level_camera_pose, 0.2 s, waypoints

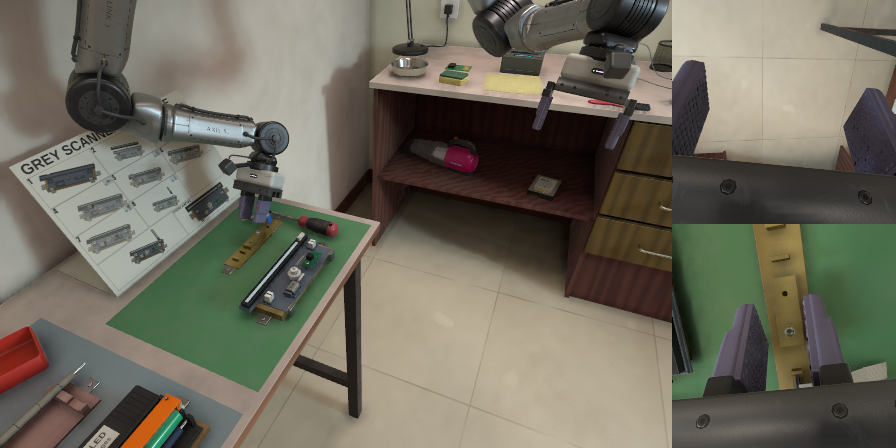R -207 551 784, -25 82 -52, -90 0 43, 28. L 356 299 624, -24 94 -23, -84 -8 54, 94. Base. Camera 621, -2 60 80, 100 4 0
R448638446475582448410500543028 L589575406476594477416492554094 B500500500

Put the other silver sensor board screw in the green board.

R449642446475582448410500543028
